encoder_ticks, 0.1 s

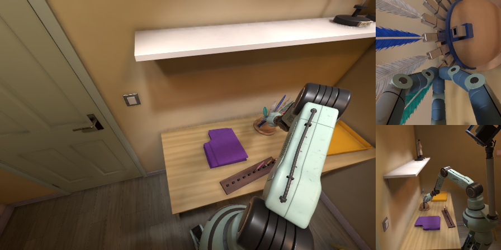R joints 58 59 85 -58 -28 -117, 436 -590 140, 65 -40 -65, -31 63 -71, 1, tips 0 -7 147, 8 5 147, -8 5 147. Torso joints 304. Base. Camera 42 179 834, 60 -26 -76, -40 -92 0
2712,2724,3015,1388,1733,714,1,0,-7,147,8,5,147,-8,5,147,304,0,0,2048

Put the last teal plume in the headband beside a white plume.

2711,2725,3013,1389,1735,714,0,0,-2,145,2,1,144,-2,1,144,304,0,0,2048
